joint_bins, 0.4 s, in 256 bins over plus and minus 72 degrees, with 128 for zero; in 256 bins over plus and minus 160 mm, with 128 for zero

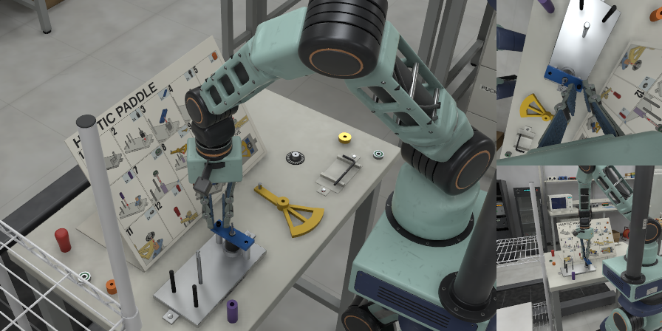R joints -65 35 -55 126 45 41 34, 390 121 85, 0 -1 -100, 83 56 0, 17. Torso joints 377. Base. Camera -88 796 1008, 38 -62 -69, -86 -52 0

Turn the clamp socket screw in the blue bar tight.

144 118 148 128 109 120 56 31 128 128 128 128
